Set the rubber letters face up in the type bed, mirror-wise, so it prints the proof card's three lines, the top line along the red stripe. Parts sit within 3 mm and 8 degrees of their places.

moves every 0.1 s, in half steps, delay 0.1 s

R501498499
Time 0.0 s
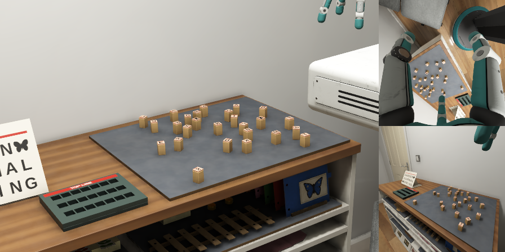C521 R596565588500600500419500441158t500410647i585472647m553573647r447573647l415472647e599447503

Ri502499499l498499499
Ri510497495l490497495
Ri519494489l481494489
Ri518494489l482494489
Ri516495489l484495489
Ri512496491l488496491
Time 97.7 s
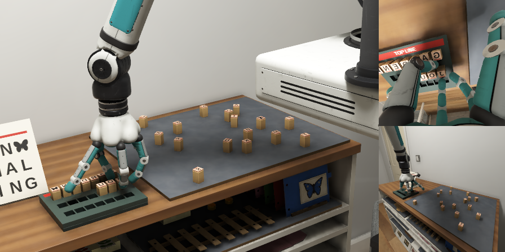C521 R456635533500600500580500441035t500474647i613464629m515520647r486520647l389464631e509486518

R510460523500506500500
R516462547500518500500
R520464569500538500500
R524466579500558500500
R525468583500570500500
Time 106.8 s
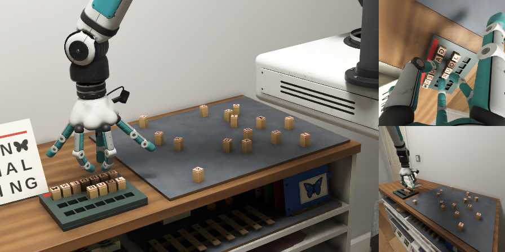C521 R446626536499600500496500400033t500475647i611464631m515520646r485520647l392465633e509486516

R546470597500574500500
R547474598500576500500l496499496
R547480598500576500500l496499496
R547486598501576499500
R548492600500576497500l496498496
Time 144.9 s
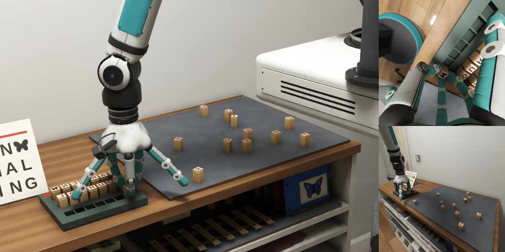C521 R461637524499600500481500598017t500485647i610465632m511514646r490514646l390464632e509484514

Rm501501500r499501500
R503496500t500499500m501502500r499502500
Rt500499500m502502500r499502500
R503492500t500495499m504505500r497504500
R501486499t500492499i502499499m506508500r496506500l499500499
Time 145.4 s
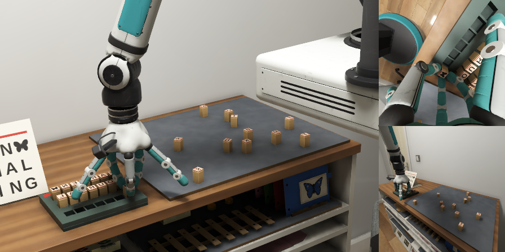C521 R461637524500600500481500598022t500482647i610465632m512516646r488516646l390464632e509484513

R504472499i502499498m505507501r497504501l498499498
R510462502500498500500i502499498m502503501
R533462513500488500500i502499498l498499498
R560470524500478500500i502499498m498498500
R585486533500470500500i504499496
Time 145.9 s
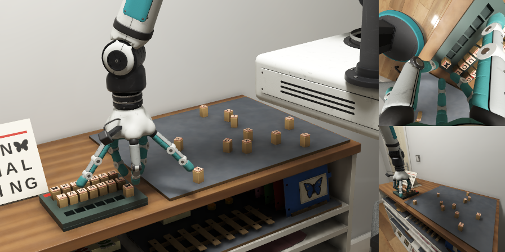C521 R468629527499600500472500596035t500475646i611464631m516521647r485520647l388463630e516476514

R595500535501468499500i501500499
R582508527501478499500i501500499
R557506518
R529502508
hold
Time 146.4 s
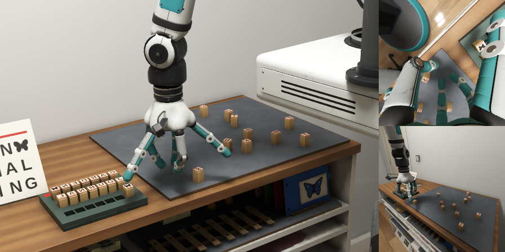C521 R485630534500600500458500591034t500475646i613464629m515520646r485520647l388463629e521472520

R504500499
hold
hold
hold
B500496500
B499484500
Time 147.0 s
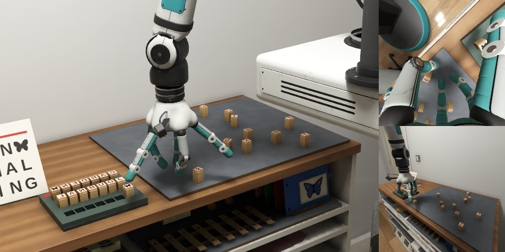C521 R485630534500600501458500591034t500475646i613464629m515520646r485520647l388463629e521473520

B498469500
R508496503499500501500 B497462500
B497465500
B498479500
hold
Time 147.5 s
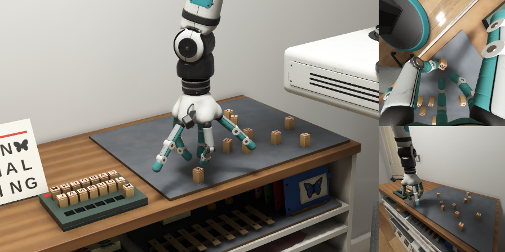C521 R500630543499600500458500591034t500475646i613464629m515520646r485520647l388463629e533472528

hold
hold
hold
hold
R507496502
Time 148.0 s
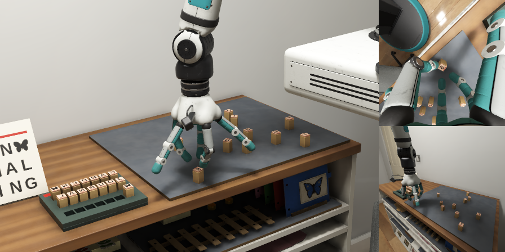C521 R498630542500600500458500591034t500475646i613464629m515520646r485520647l388463629e534473528

hold
hold
R500514497t500501500m499499500r502497499
R497528497t500504500m497496500r504495499
R499532499
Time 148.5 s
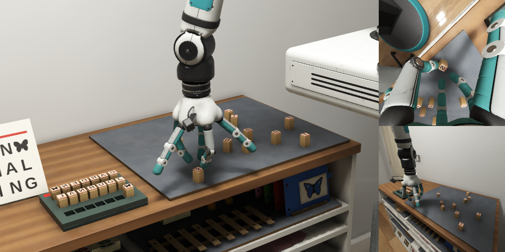C521 R498633542500600500458500591030t500476646i613464629m514519646r487518647l388463629e532475529

R500526500t500504500m497496500r503496500
R504514499t500504500m497496500r503496500
Rt500504500m497496500r503496500
Rt500504500m497496500r503496500
Rt500504500m497496500r503496500
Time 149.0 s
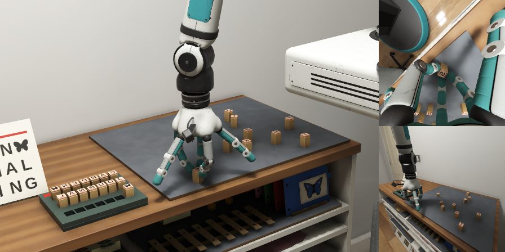C521 R498637542500600500458500591017t500482646i613464629m510514647r491512647l388463629e530478530

Rt500500499m499499499r501499499
Rt500500499i499500501l501501501
R503496500i498501502l502501502
R503478500i497501502
R501458499i498501502l502501502
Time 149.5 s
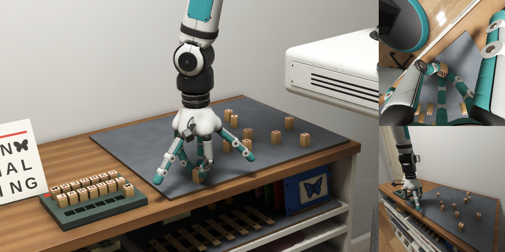C521 R498636542500600500458500591017t500482646i612464630m510513646r491512646l389464630e530478530

R499448499i499500501m500499500
R493452495500494500500
R483460491500476500500i499500501
R471468486500458500500
R467474484500442500500r500500501
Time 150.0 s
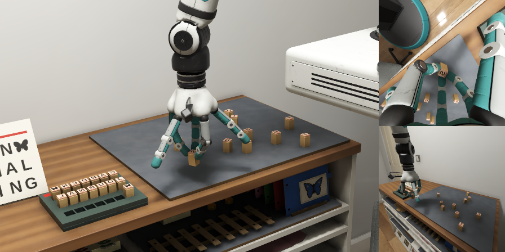C521 R494624540500600500443500582017t500482646i610464632m510513647r491512646l390465632e536469525

R467478484500430500500i501500499
R468480483500424500500r500499500
R467482484500424500500
R467484484500424500500i499500501m499499499
R465486483499422501500
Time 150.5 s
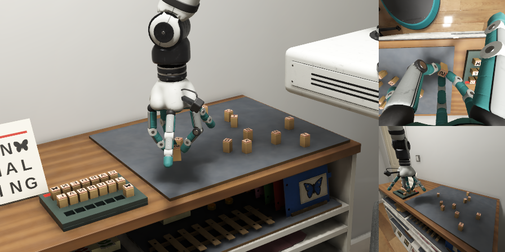C521 R485619536500600500404500528017t500482646i611464631m510513647r491511647l390465632e536469521

R467488482500422500500
R467488482500424500500i501500499
R465490483500424500500i501500499
R465494483500424500500
R464496482500422500500
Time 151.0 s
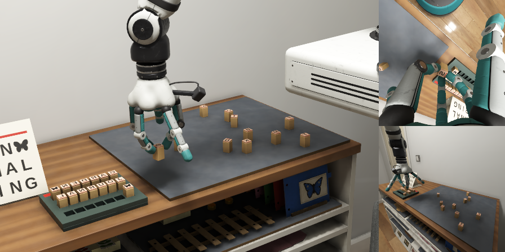C521 R475617531500600500409500458016t500482646i609465633m510513646r491511647l390465632e533471518

R464498482500422503500
R467502482500424503500
R467504482500424500500m499500500
R465508483500424500500
R467512484500424500500
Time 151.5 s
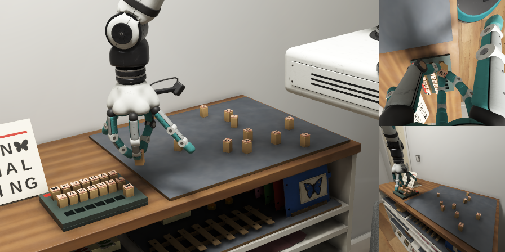C521 R465618526500600500459500409017t500482646i608465633m510514647r491511647l390465632e528476516

R468514483501428501500
R471514483500436503500
R475520485499450501500
R477524486500464500500
R486528491500482500500
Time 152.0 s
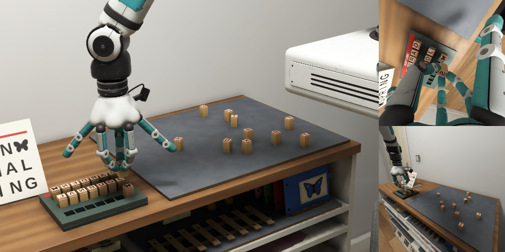C521 R457624522500600500511500401017t500482646i608465633m510514647r491511647l390465632e522483514

R494524497
R500512500
R503502500501500501500
R504498499m500499499
hold
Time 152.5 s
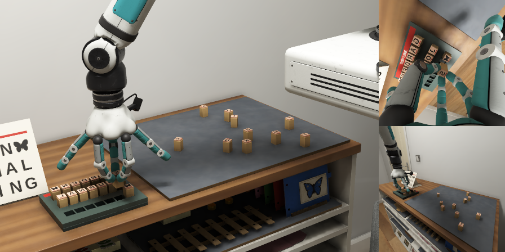C521 R456628521500600500513500401017t500482646i608465633m510514647r491511647l390465632e520486514

R503500500m500499500
R503510500
R503522500500504500500
R501524499
R503522497
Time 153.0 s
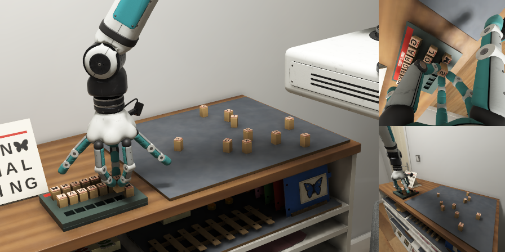C521 R456631521500600500512500401017t500482646i608465633m510514647r491511647l390465632e519488514

R504518499
R503516500
R503514500
R503512500
R503508500
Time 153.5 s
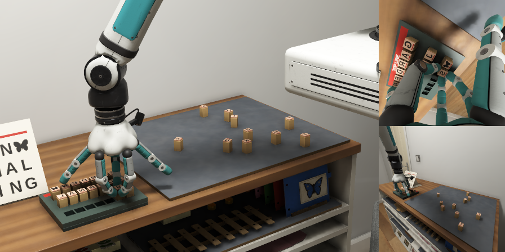C521 R456636521500600500511500401017t500482646i608465633m510513647r491511647l390465632e517491514

hold
hold
hold
Ri501500499
R503496500i501500500m501500500
Rt500499500r500501500
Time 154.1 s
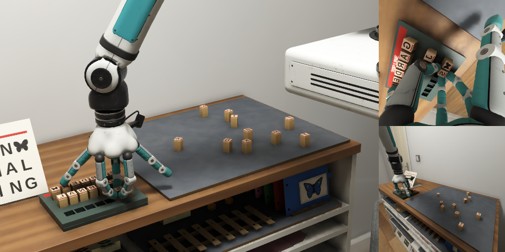C521 R456637521500600500511500401017t500482646i608465634m510513647r491511647l390465632e517492514

Ri501500499m501501500r499501500
R503496497t500498500i500499500m501501500r499502500
R503494497t500498500i501499499m501503500r498503500
R503492500t500494500i502499498m503505500r495507500l498499499
R503488500t500494500i503499497m504506500r495507500l498499498
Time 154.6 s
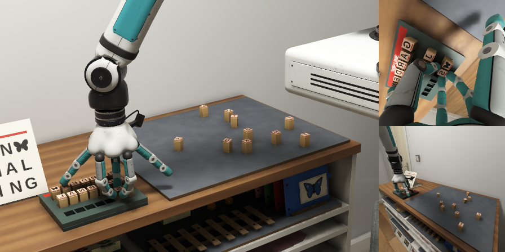C521 R456636521500600500511500401021t500480646i609464633m511515647r490513646l390465632e517492514

R503476500t500496500m503504500l498499498
R504464507
R513468532500502500500l496499497
R524478562500506500500i504499496
R536484595500520500500l498499498
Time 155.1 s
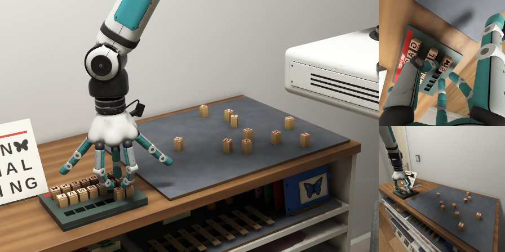C521 R457630526500600500510500401033t500475646i609464632m515520647r485520646l389464631e520487517

R543484618500534500500
R550482628500546500500i503499498
R551484629500552500500
R551484630500554500500i503499497
R553484631500556500500
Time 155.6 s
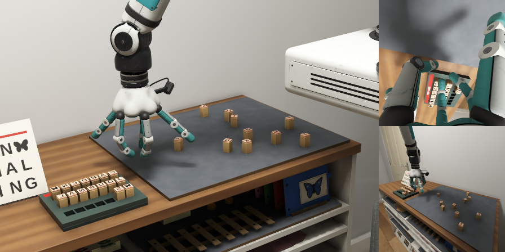C521 R467627554500600500478500402034t500475646i611464631m515520647r485520647l387463629e526484532

R553486631501556499500
R553488631501556499500
R554490630501556499500
R556490628503556500500
R557494627501556501500
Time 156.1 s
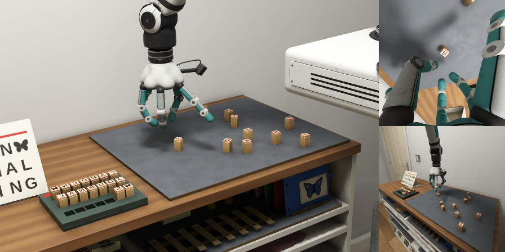C521 R481624593500600500428500430034t500475646i613463629m515520647r485520647l387463629e537486553

R557496627500556500500
R558500628501554499500
R558506626501554499500
R557512618500546500500
R555518610500534500500
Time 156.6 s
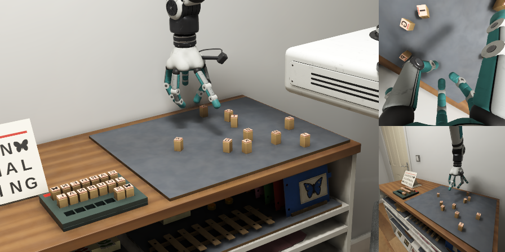C521 R494624625500600500405500470034t500475646i613463629m515520647r485520647l387463629e544494566

R544520590503520500500
R531520564503508500500
R517520533
R508522512
R501514501
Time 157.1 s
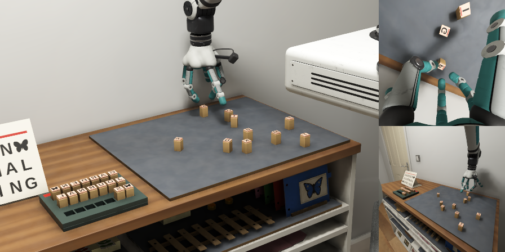C521 R504630646500600499401500486034t500475646i613463629m515520647r485520647l387463629e549508576

R501504499
hold
R503498497500502500500
hold
hold
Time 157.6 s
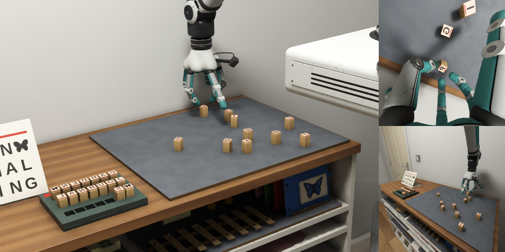C521 R504632646500600500401500487034t500475646i613463629m515520647r485520647l387463629e549509577

R501508499500498500500t500501500m499498499r501499500
R501520499t500504500m497495500r503496500
R501524499m497496500
R501518499t500504500m497496500r503496500
R503510500t500504501m496496500r503496500
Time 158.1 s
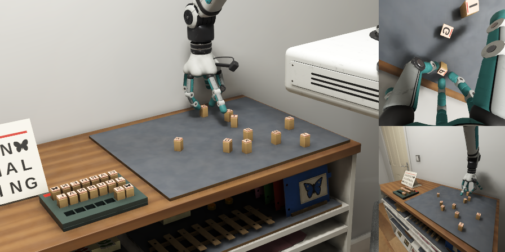C521 R504636646500600500401500486026t500478646i613463629m512516647r487517647l387463629e548512577

Rt500504501m497496500r503496500
Rt500505500m497496500r503496500
R503498497t500506500m497495500r504496500
Rt500502499m499498499r501499499
Ri499500501l501500501
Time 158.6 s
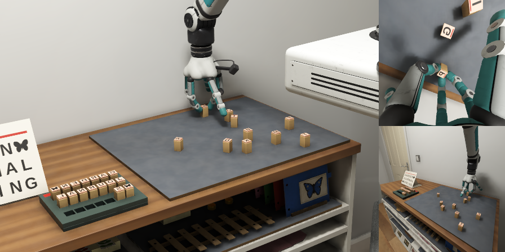C521 R504637646500600500401500486016t500483648i613463629m509513648r490513648l387463629e548512577

R501494499i498501502
R501476499i497501502
R501456499i498501502l501501501
R500450494
R495458483
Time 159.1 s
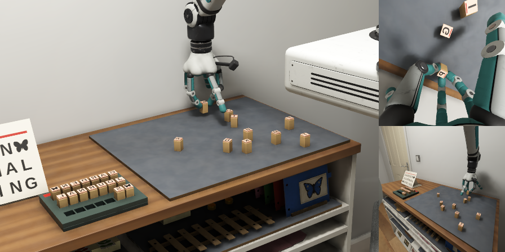C521 R504631646500600500401500486017t500483647i610464631m510513647r490513647l389464631e549507576

R481468452i499500501l501500501
R465476421500496500500
R449480395500484500500
R443482379500470500500i501500499m498498499
R440482373500454500500
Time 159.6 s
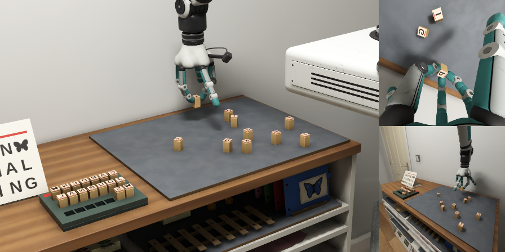C521 R495624627500600500402500479017t500483647i610464632m510513647r490513647l390464632e544493565

R442482374497444500500
R442484374497440500500i499500501l499500499
R443486373499440501500
R443488373499440501500
R444488375500440500500i500500499r501500500
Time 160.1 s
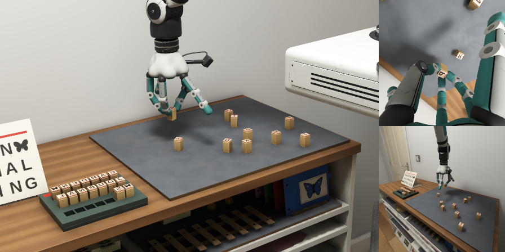C521 R479620593500600500426500433017t500483647i610464632m509513647r490513647l391465632e535484548

R446490373500438500500
R447494372499438501500
R447496372497440500500
R449498370499440501500
R452502371499440501500
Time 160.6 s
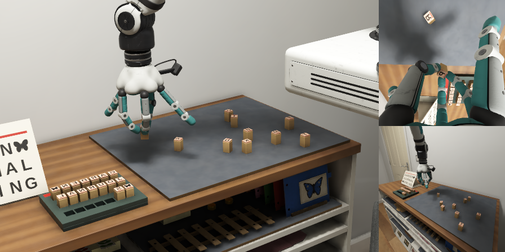C521 R464619558500600500474500403017t500483647i606465635m509513647r490513647l391465633e528481530

R454506371499444501500
R458512375500458500500
R464514384500474500500
R474516407499486501500
R482516433
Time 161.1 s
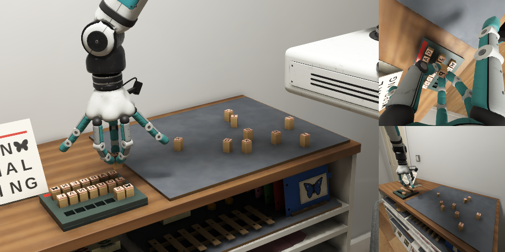C521 R454622528500600501512501401017t500483647i606465635m509513647r490513647l391465633e522484517

R492520464
R498522486
R500514497
hold
hold
